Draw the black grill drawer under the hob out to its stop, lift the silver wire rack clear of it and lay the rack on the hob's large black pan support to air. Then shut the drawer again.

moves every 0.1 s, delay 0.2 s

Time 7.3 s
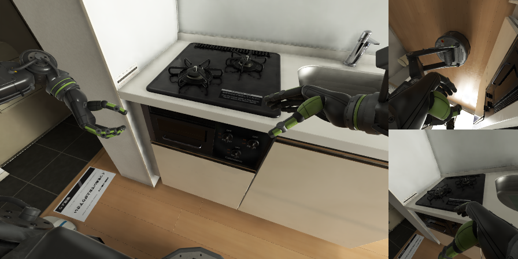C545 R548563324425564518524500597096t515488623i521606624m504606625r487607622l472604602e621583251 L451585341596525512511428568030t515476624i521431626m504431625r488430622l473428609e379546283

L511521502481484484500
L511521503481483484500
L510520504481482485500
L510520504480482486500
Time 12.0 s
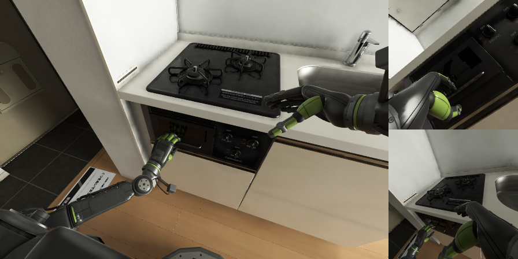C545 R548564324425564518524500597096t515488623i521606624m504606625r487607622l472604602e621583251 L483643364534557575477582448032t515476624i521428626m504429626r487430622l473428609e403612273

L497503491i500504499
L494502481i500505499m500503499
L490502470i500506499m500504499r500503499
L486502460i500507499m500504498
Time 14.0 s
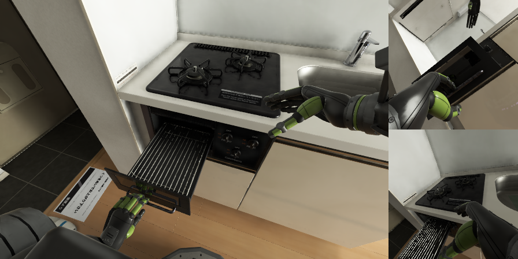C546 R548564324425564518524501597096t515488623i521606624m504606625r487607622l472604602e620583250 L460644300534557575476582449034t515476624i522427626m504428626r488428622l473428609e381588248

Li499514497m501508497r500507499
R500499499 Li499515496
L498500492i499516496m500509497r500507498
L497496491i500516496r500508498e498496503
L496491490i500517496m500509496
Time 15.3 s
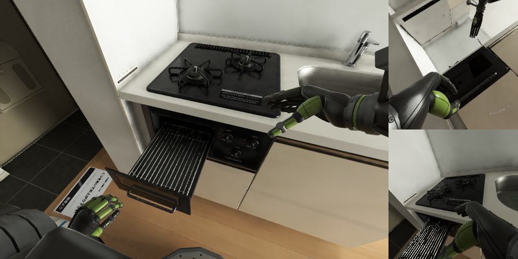C545 R548564324425564518524500597096t515488623i521606624m504606625r487607622l472604602e621583251 L442634295547557567467582454016t516466623i521437625m504434625r487434622l473432609e376566269

L461488532501517500500e510473527
L468489536501517500500e508481517
L477491538501516500500
L493495541501513499500
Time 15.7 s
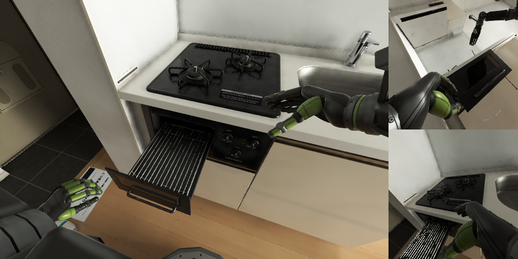C545 R548564324425564518524500597096t515488623i521606624m504606625r487607622l472604602e621583251 L424630306563557553457582463022t515471625i521435626m504434626r487434622l473432609e380552285

R501499500 L508497544501511498500
L518498545501510498500
L523499545501509498500
L525500543501510498500
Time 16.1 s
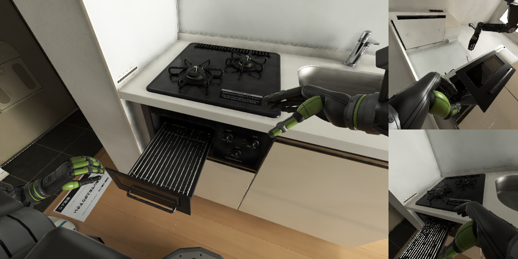C545 R548563324425564518524500597096t515488623i521606624m504606625r487607622l472604602e621582251 L424628323574554540453584473022t515472625i521435626m504434626r487434622l473432609e380551286

L526500539501511498500
L527501536501513499500
L529502534501514500500
L529502531500514500500
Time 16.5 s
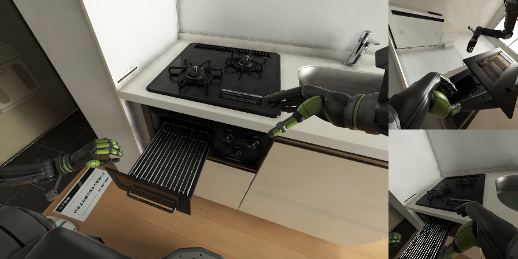C545 R548563324425564518524500597096t515488623i521606624m504606625r487607622l472604602e621583251 L435628341581551528452586483022t515472625i521435626m504434626r487434622l473432609e379567278

L528501528500513500500
L522500521500510500500
L514499513500506500500
L507499506500503500500
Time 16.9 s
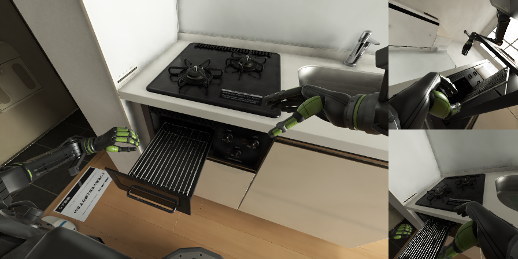C545 R548563324425564518524500597096t515488623i521606624m504606625r487607622l472604602e621582251 L446629353586550512450586493022t515472625i521435626m504434626r487434622l473432609e389588285

hold
hold
hold
hold
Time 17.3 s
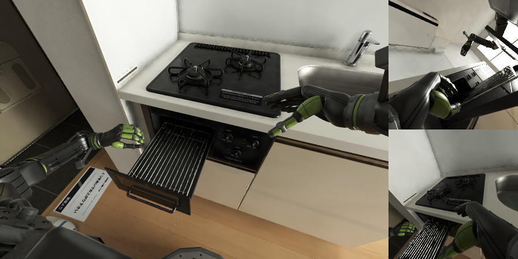C545 R548564324425564518524500597096t515488623i521606624m504606625r487607622l472604602e621582251 L449629356586550508450587495022t515472625i521435626m504434626r487434622l473432609e394591291

L505501501
L510504502
L514507503
L515507503
L515505502
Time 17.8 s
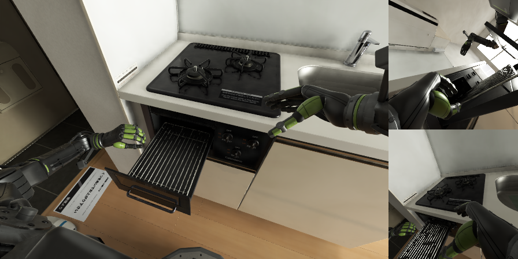C545 R548563324425564518524500597096t515488623i521606624m504606625r487607622l472604602e621582251 L451630356586550508450586495022t515472625i521435626m504434626r487434622l473432609e395592291

L514502501
L514501500
L515500500
L516500501
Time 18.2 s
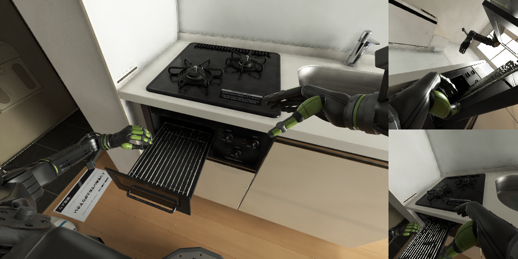C545 R548564324425564518524500597096t515488623i521606624m504606625r487607622l472604602e621582251 L456633357586550508450586495022t515471625i521435626m504434626r487434622l473432609e398595292

L517500501
L517499501
L516497501
L515496501501500498500t501499499
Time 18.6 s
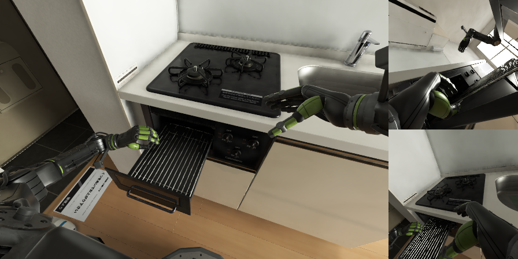C545 R548564324425564518524500597096t515488623i521606624m504606625r487607622l472604602e621582251 L463633358586550508450586495023t515472625i521435626m504434626r487434622l473432609e399596293

L512497500501500496500
L506496499501500490500
L500495499501500485500
L498495499502500484500
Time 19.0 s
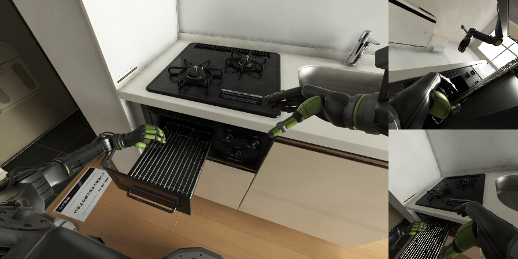C545 R548564324425564518524500597096t515488623i521606624m504606625r487607622l472604602e621582251 L469633358588548508453588496023t515472624i521435626m504434626r487434622l473432609e402598294

L498496499502500487500
L499497499501500493500
Lt500498500
hold
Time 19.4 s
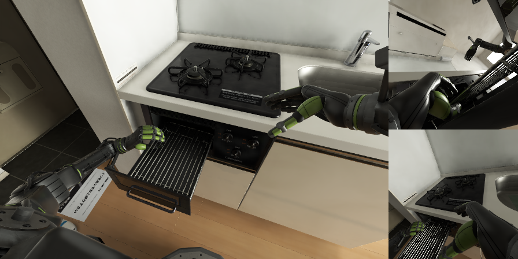C545 R548564324425564518524501597096t515488623i521606624m504606625r487607622l472604602e621582251 L469631358596528509472596498023t515473624i521435626m504434626r487434622l473432609e409604294

Lt499500500i500506500m500506500r500505500l500505500
hold
Li500507500m500506500r500505500l500505500
Li500507500m500506500r500505500l500505500
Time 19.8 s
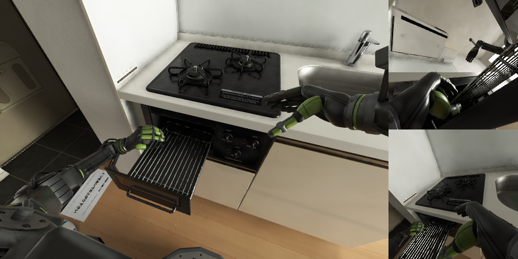C545 R548564324425564518524500597096t515488623i521606624m504606625r487607622l472604602e621582251 L469630358596526509474597498021t515473624i521438626m504437626r487437622l472435609e409605295

Lt500499500i500507500m500506500r500505500l500505500
Li500507499m500506499r500505500l500505500
Lt500497500i500503499m500501499r500507500l500507500
Lt501486497i500506497m500502498r500508500l500508500
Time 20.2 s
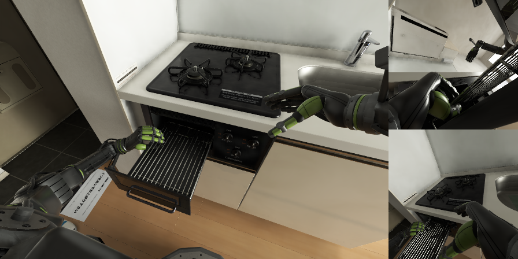C545 R548564324425564518524500597096t515488623i521606624m504606625r487607622l472604602e621582251 L469630358596526509474597498015t515475625i521446626m504445626r487443622l472441609e409605295

Lt503472491i499512494m500505497
Lt505462482i498518490m500509495
Lt504465482i498518490m500508496r502507497
Lt504465482i498521490m501508497r502508496l500501500
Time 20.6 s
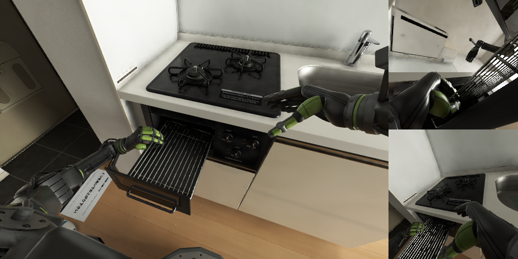C545 R548564324425564518524500597096t515488623i521606624m504606625r487607622l472604602e621582251 L469630358596526509474597498000t516465623i521451624m504449623r487450622l472449609e409605295

Li497522489
hold
Lt505464481r501506497
hold
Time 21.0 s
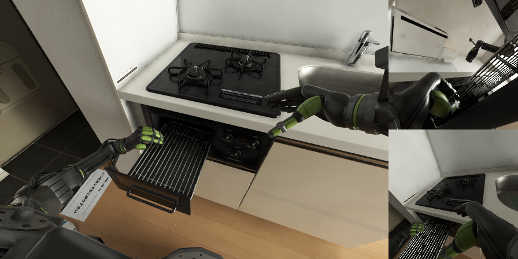C545 R548564324425564518524500597096t515488623i521606624m504606625r487607622l472604602e621582251 L469630358596526509474597498000t516466623i521453624m505452623r488452622l472451609e409605295

hold
L499495500498500498500
L498491501496500495500
L496485502493501492500
L494480502489501489500
L493477503488501487500
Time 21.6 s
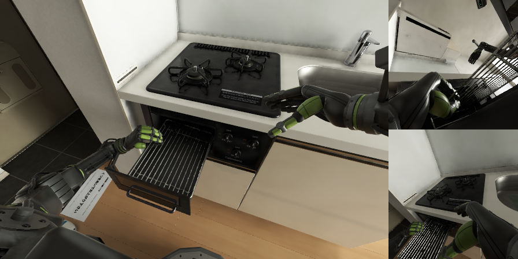C545 R548564324425564518524500597096t515488623i521606624m504606625r487607622l472604602e621582251 L468628359597521508479598494000t516466623i521453624m505452623r488451622l472451609e410605295

L493476503488500486500l501502499
L492478499488500487500
L491480492489499489500
L489484479492499493500i497524487m499507496
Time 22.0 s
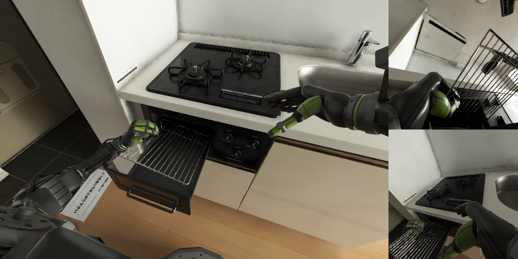C546 R548564324425564518524501597096t515488623i521606624m504606625r487607622l472604602e621582251 L465618360600504505498597477000t516464623i521451625m505451623r488452621l472451609e409606293

L487486468495500497500
L486486462497501499500
L486483463498501499500
L484475468501502499500
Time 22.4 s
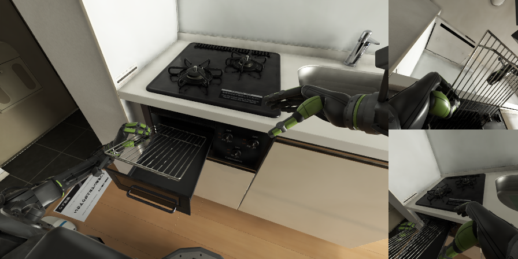C545 R548563324425564518524500597096t515488623i521606624m504606625r487607622l472604602e621582251 L460611351600497505505594467000t516464623i521451625m503452623r488453621l473451609e399603283

L482466476506502498500t503466482i497524486r501504498
L480457483510501497500
L479452487511501496500
L479450489512502496500
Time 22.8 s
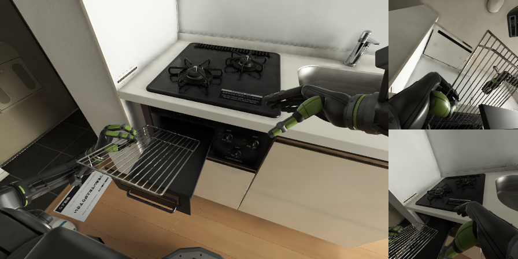C545 R548563324425564518524500597096t515488623i521606624m504606625r487607622l472604602e621583251 L453600338600495503505595471000t516464623i521451625m503452623r488453621l472451609e386591274

L481454490511502496500
L486466492508501496500
L492477494505501497500
L496488497503501498500
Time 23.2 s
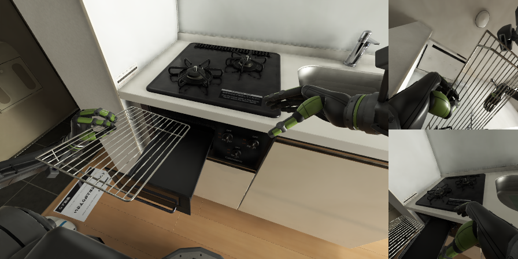C545 R548563324425564518524500597096t515488623i521606624m504606625r487607622l472604602e621583251 L444580334600490500510599487000t516464623i521451625m503452623r488453621l472451609e379575274

Lt503466483i497525486m502508496r500503498
hold
hold
L502492504499498499500e500501499
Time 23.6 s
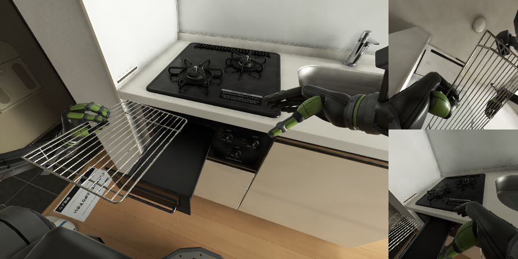C545 R548563324425564518524500597096t515488623i521606624m504606625r487607622l472604602e621583251 L442576333599488499511599490000t516464623i521451625m504452624r488452621l472451609e378570275

L503484509499496499500
L505473516500493498500
L507463522500491497500
L508457526500490497500
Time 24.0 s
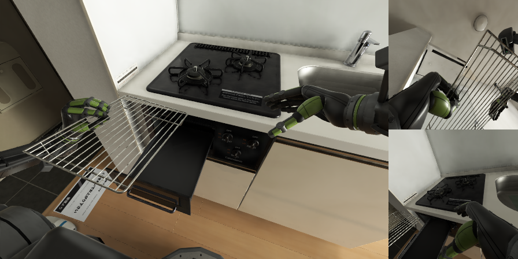C545 R548564324425564518524500597096t515488623i521606624m504606625r487607622l472604602e621583251 L443572336599488503513599490000t516464623i521451625m505452624r487452621l472451609e378570274

L508454528499489497500
L509455529500488498500t502467483i497526485m500508495r501503499
L511459529500487499500
L516468531500486501500e503476519
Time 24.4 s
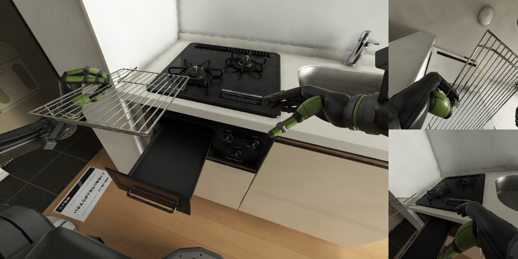C545 R548564324425564518524500597096t515488623i521606624m504606625r487607622l472604602e621583251 L446554349597484518517598493000t516464623i521451625m505452624r487452621l472451609e378567276

L521478532501485504500e506456526
L526487533501484507500
L529492534502483508500
L531496535501483509500
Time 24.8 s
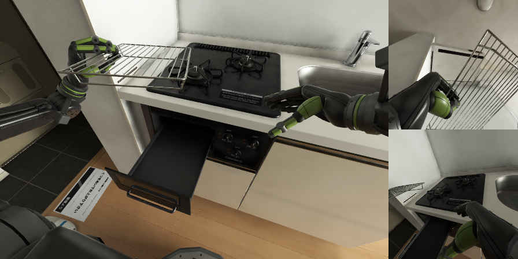C545 R548564324425564518524500597096t515488623i521606624m504606625r487607622l472604602e621583251 L454543363592488537514599497000t516464623i521452625m505452624r488452621l472451609e379556283

L531496535501483510500
L530496535502483510500
L530496534502483510500
L531496534502482510500
